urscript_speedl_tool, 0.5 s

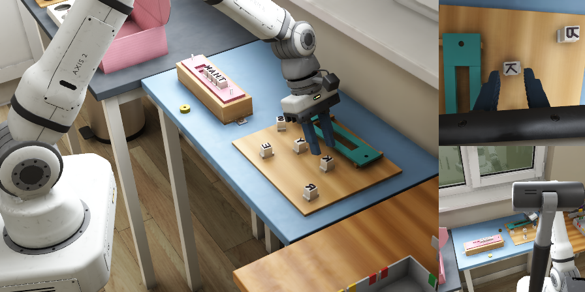R 138 814 1084, 22 94 -28, -79 0 -61, 30. Camera 877, -5 59 80, 100 9 0

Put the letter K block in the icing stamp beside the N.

speedl(in_tool([-0.003, -0.001, 0.057, -0.01, 0.00, 0.02]), a=5)
rq_move(185)
